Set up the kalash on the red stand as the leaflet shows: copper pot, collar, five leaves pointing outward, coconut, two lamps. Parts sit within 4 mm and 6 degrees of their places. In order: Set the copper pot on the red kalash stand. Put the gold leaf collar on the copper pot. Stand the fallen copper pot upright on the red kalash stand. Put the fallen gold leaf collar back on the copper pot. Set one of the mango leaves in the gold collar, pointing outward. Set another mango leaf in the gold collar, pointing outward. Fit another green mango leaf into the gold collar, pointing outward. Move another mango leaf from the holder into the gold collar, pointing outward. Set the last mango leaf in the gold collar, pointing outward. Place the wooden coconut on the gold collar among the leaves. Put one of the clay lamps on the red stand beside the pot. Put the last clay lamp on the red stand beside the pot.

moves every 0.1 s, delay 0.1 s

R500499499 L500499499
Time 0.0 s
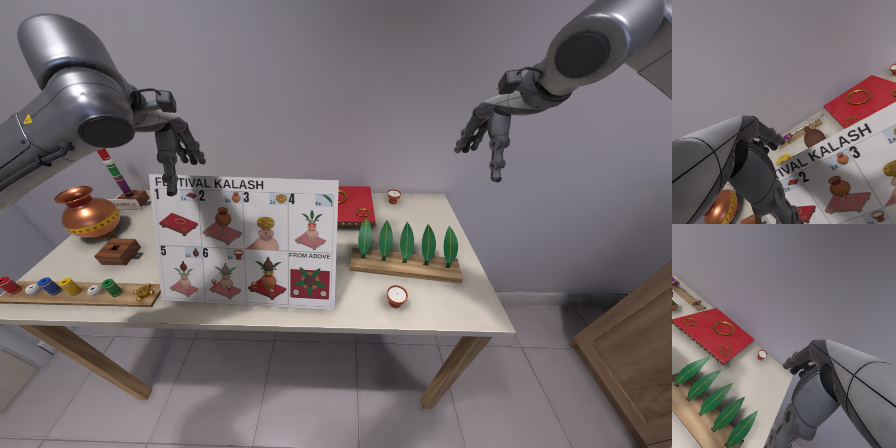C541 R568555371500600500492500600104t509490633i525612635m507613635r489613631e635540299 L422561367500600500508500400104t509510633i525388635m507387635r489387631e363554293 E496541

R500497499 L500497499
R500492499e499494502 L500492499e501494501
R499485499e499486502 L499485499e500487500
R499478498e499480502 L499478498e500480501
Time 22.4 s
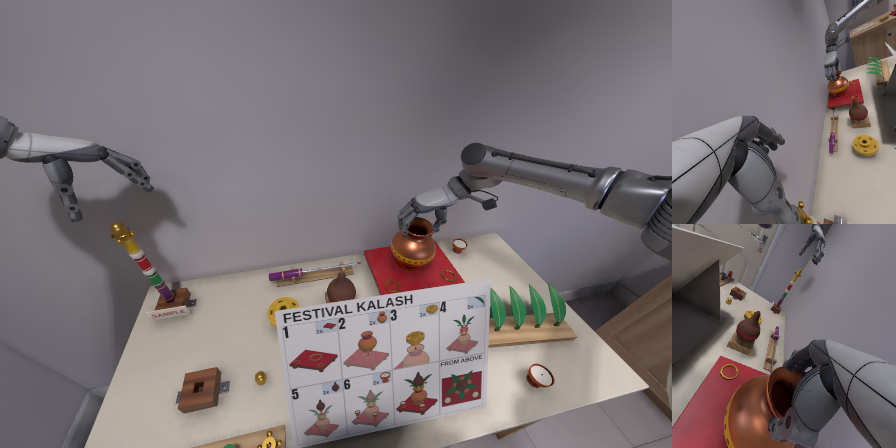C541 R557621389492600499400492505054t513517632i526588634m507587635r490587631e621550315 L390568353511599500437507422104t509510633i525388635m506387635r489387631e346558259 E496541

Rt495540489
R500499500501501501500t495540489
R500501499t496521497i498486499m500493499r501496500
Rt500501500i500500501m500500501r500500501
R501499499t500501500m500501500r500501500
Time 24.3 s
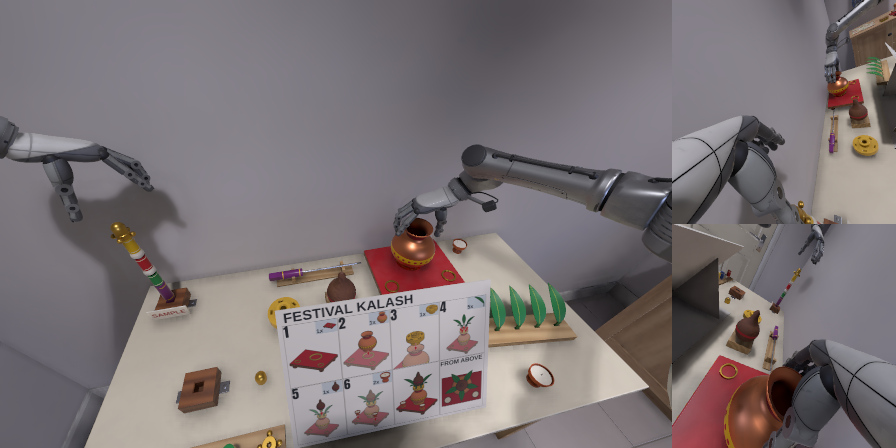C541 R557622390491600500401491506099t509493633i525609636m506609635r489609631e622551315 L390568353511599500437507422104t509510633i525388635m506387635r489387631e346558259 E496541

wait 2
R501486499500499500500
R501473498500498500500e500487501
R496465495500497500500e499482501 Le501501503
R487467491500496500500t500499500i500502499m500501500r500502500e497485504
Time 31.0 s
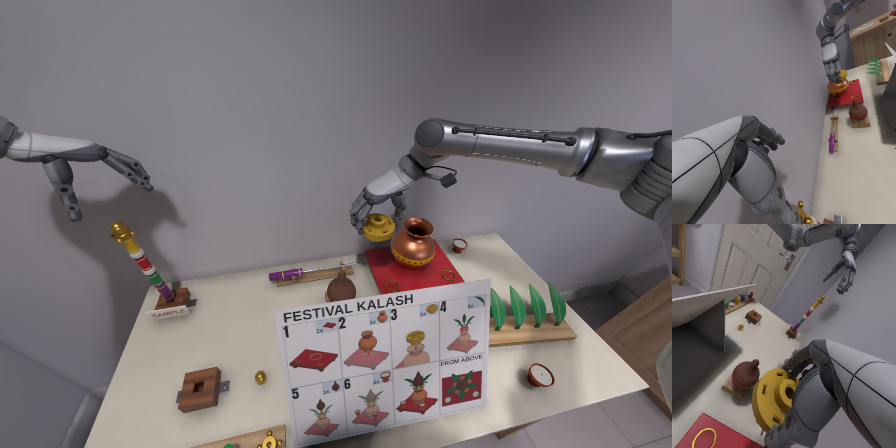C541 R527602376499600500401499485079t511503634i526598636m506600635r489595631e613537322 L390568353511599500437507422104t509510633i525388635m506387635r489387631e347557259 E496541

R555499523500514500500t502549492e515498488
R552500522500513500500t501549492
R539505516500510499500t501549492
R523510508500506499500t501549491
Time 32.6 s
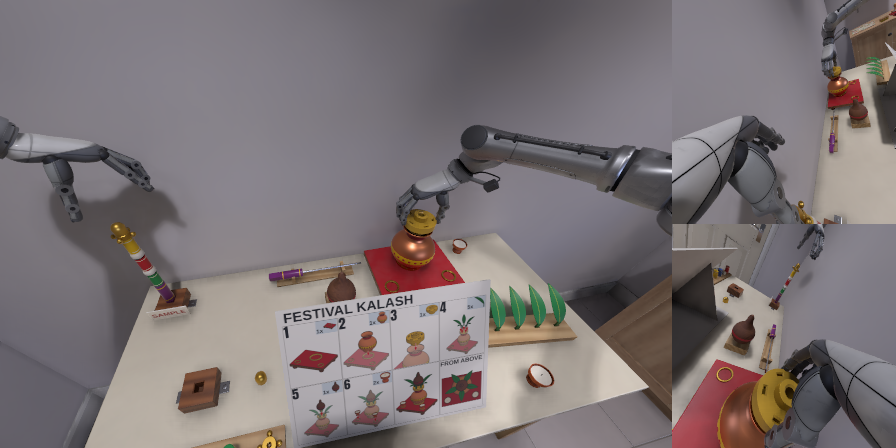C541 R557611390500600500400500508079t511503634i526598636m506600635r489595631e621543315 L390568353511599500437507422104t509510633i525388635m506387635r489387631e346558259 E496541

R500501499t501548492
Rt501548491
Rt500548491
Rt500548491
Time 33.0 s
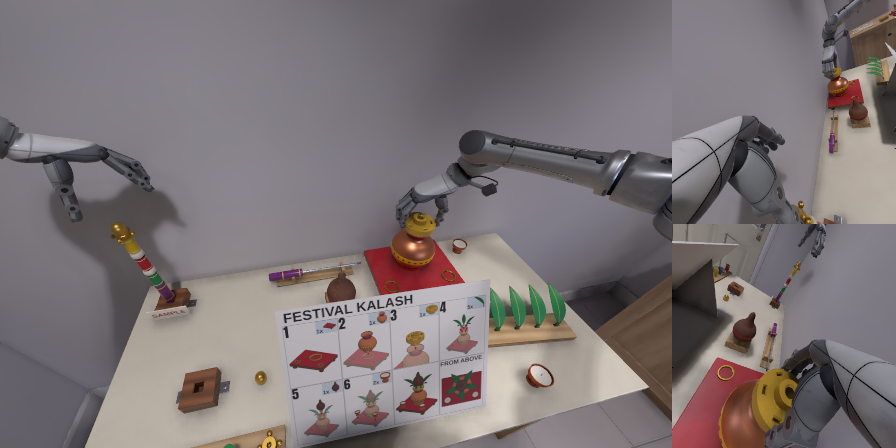C541 R557613390500600501400500508079t511503634i526598636m507601635r489595631e621544315 L390568353511599500437507422104t509510633i525388635m506387635r489387631e346558259 E496541

Rt500548491
R501500499t500537496i497478499m500488499r500495500
R501501499t499513500i499493500m500496500r500498500
R500501499t500499500i500501500m500501500r500501500
hold
Ri500501500m500501500r500501500
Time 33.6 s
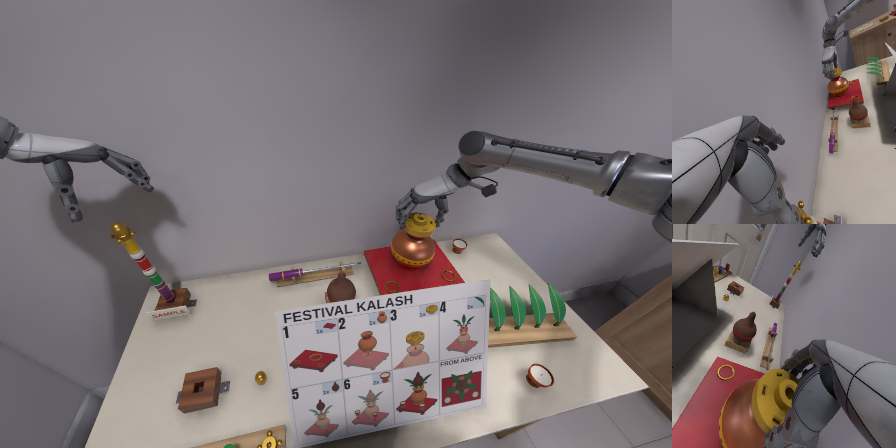C541 R557614391500600501400500508082t511501634i526598635m507601635r489595631e621544315 L390568353511599500437507422104t509510633i525388635m506387635r489387631e346558259 E496541

Rt500501500i500501500m500501500r500501500
Rt500499500i500503500m500503500r500503500
Rt499493500i500507500m500507500r500509500
R501495499t498490500i499510500m500509500r500512500
R501484499i499506500m500507500r500511500e498490501
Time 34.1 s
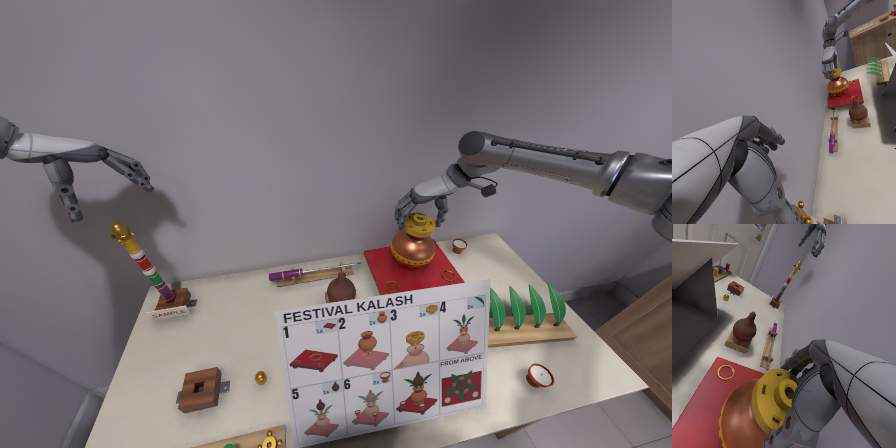C541 R557614391500600501400500508090t510498634i526603636m507605635r489600631e621544315 L390568353511599500437507422104t509510633i525388635m506387635r489387631e346558259 E496541

R502473498500501499500t500497500i499503500
R508467495500504497500m499500500
R519473491500510494500t501504501i500498500m500498500r500497500
R535492486499518489500t501507501i500493500m500494500r500494500
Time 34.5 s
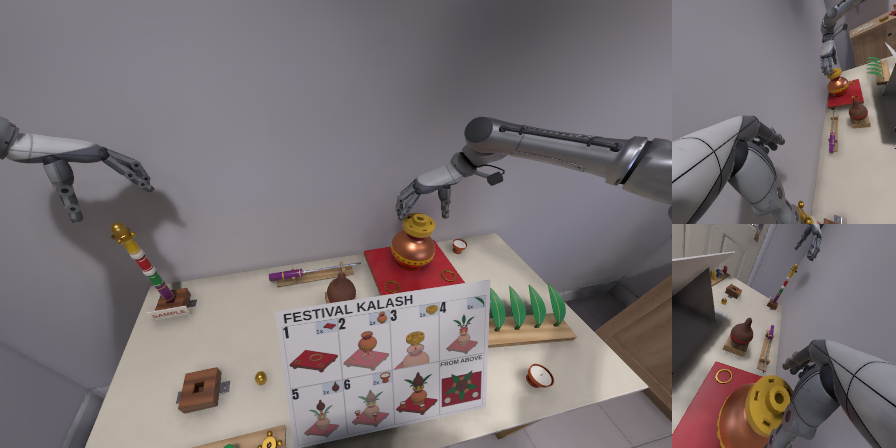C541 R558604390502600501401502511104t509491633i525611635m507612635r489611632e623538313 L390569353511599500437507422104t509510633i525388635m506387635r489387631e347558259 E496541

R547510482497525486500t501509500i500491500m500491500r500491500
R552518480495528485500t502510500i500490500m500490500r500490500
R551519480494528484500t502509500i500490500m500489500r500489500e512489481
R555529478490527483500t501509500i499486500m500489500r500489500
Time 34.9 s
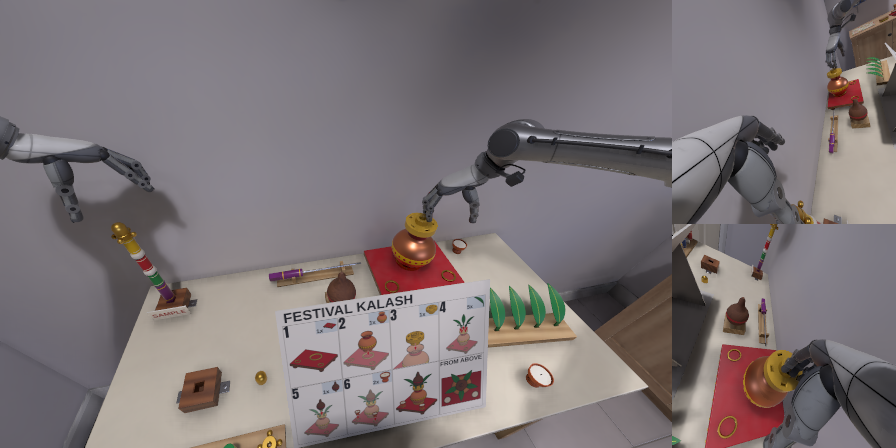C541 R576604384518598494412519543086t510501634i526604635m507603635r489601631e631531303 L390568354511599500437507422104t509510633i525388635m506387635r489387631e347558259 E496541

R555536481488527484500t502510500i499495500m500490500r500489500
R553533482487527485500t502510500i500497500m500495501r500489500
R551527480486527486500t502510500i500495500m500493501r500489500
R551520478486527488500t502510500i500495500m500490500r500495500
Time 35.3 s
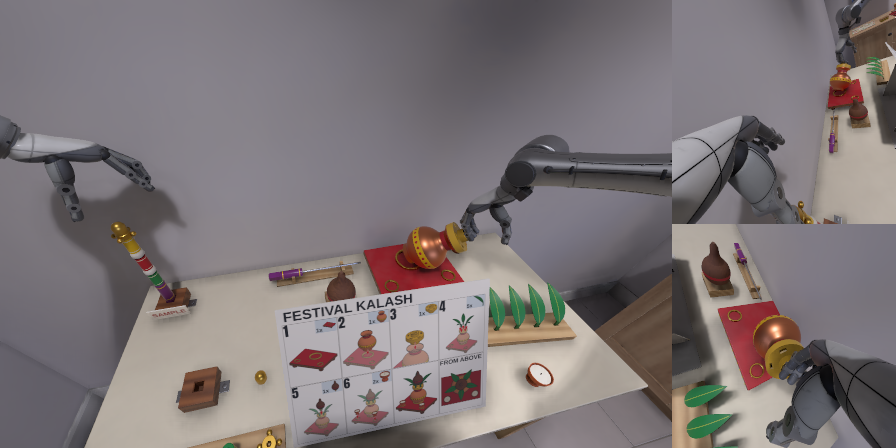C541 R600615374531590469442543569058t512513634i524586635m506588635r489587631e634530297 L390569354511599500437507422104t509510633i525388635m506387635r489387631e346558259 E496541

R552521478486527489500t501508500i500495500m500495500r500495500e497506506
R552522480486526491500t500503500i500495500m500496500
R546522483487523494500t500499500i500499500m500499500
R532521488490516496500t501511498i500494499m500495499
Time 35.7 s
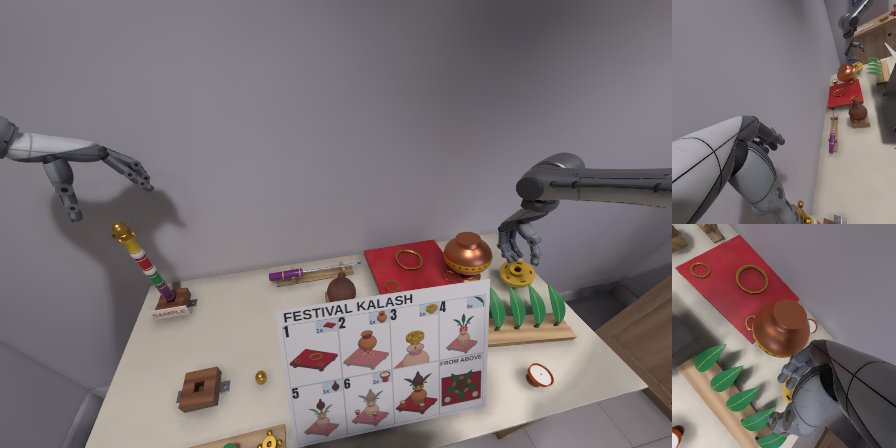C541 R622624365524576440480565574041t514522634i525580635m506580635r489579632e635533299 L390568354511599501437507422104t509510633i525388635m506387635r489387631e346558259 E496541

R518517493494508498500t500502500i500499500m500499500
R506509496t500507499i500496500m500498500
R501502498t499496501i500501501m500501501
R499499499500500499500i500501500m500501500
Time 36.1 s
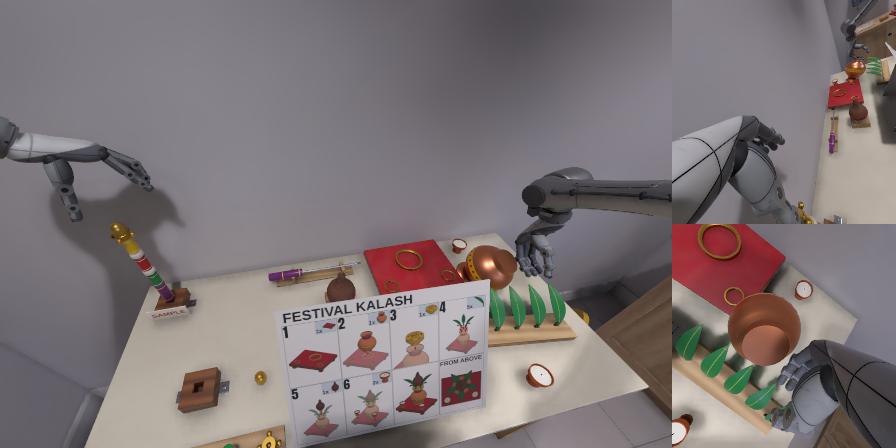C541 R631631360516569429493572569034t515527634i525577635m506577635r489579632e633537300 L390568353510599500437507422104t509510633i525388635m506387635r489387631e346558259 E496541

hold
hold
R500500499
hold
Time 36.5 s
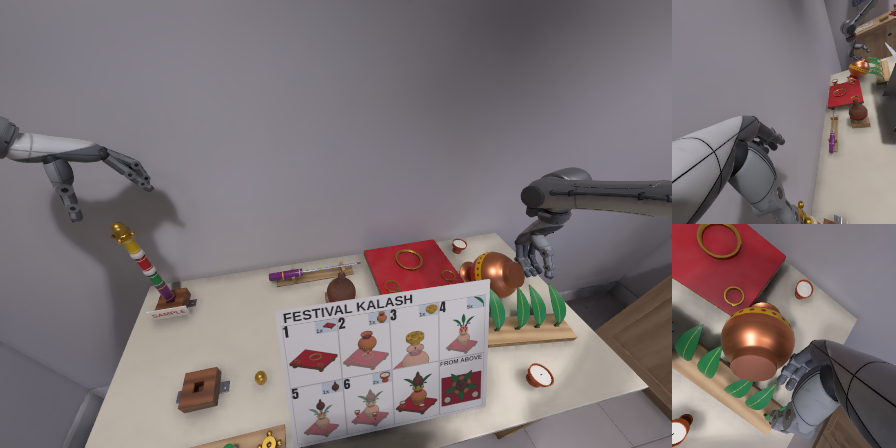C541 R631631361516569429494572569037t514524634i525577635m506578635r489579632e633537301 L390568354511599500437507422104t509510633i525388635m506387635r489387631e346558259 E496541

hold
hold
hold
R500500499
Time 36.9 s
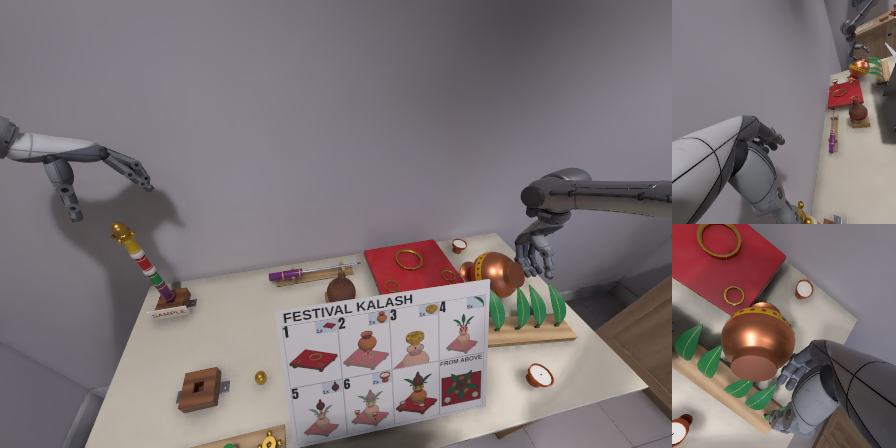C541 R631631361517569429494572569037t514524634i525577635m506578635r489579632e633537301 L390568354511599500437507422104t509510633i525388635m506387635r489387631e346558259 E496541

hold
hold
hold
hold
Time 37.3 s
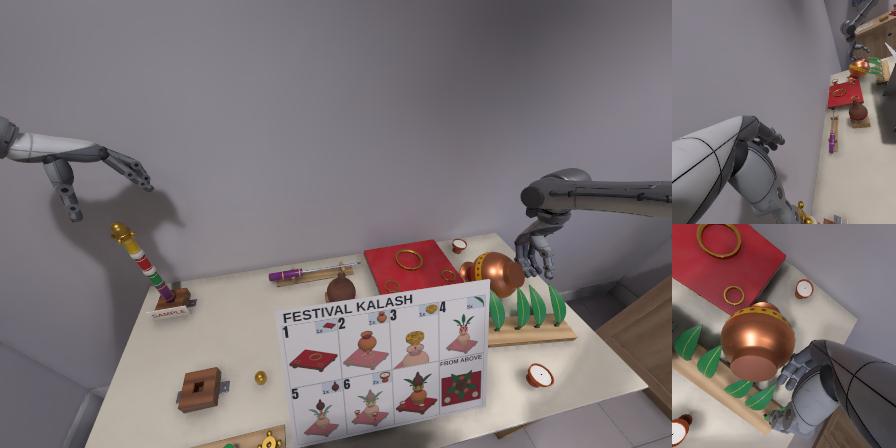C541 R631631361517569429494572569037t514524634i525577635m506578635r489579632e633537301 L390568354511599500437507422104t509510633i525388635m506387635r489387631e346558259 E496541

hold
R499509499
R499519499
R500525498500500501500
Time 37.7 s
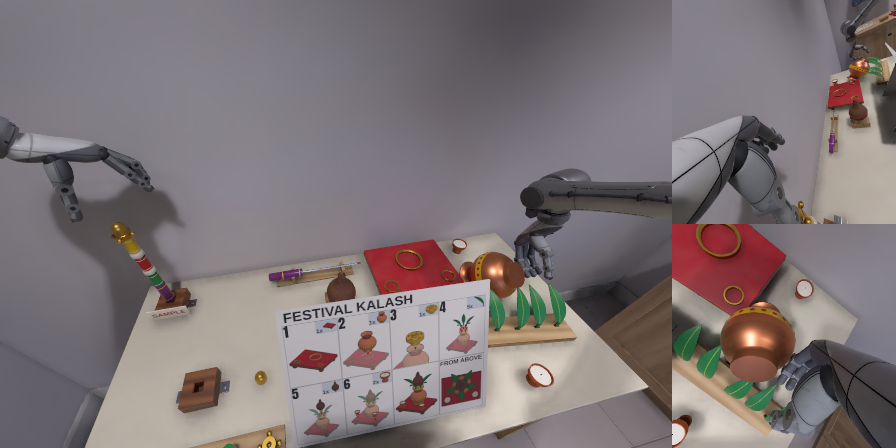C541 R631633361516569429494572569037t514524634i525577635m506578635r489579632e633538301 L390568354511599500437507422104t509510633i525388635m506387635r489387631e346558259 E496541

R500526496498500501500t500503500i501500500m500499500r500498500
R498524488493499500500t501506500i501499501m500495500r500495500e491515513
R500515482489499498500t501507500i501494500m500494500r500493500e490511514
R500509481488500498500t501508500i500491500m500492500r500491500
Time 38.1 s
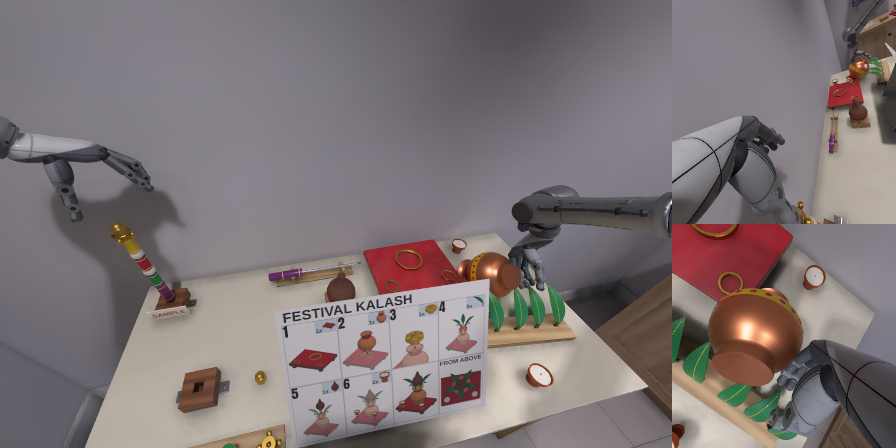C541 R631643358516565426493576565033t515527634i525576635m506576635r489577632e631544305 L390568354510599500437507422104t509510633i525388635m506387635r489387631e346558259 E496541

R501507484490500499500t501504500i500493500m500491500
R500504490494500499500t501504500m500495500r500494500
Rt501504500i500495500m500495500r500495500
R500499499t501504500m500497500
